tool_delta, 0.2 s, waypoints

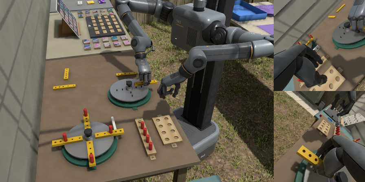R 49 793 1194, -1 100 0, 24 0 -97, 21, tips 17 26 123, 25 63 125, 6 63 124, -13 42 57. L 151 707 953, 0 100 0, 100 0 2, 33, tips 17 -22 124, 26 -72 125, 6 -71 125, -13 -40 66. Base. Camera 871, 0 58 81, 100 0 0

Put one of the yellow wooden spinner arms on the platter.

R500500501500500500485t502519494i499490497m500491496r500501499 L500500500500500500499t500500500i500500500m500500500r500500500
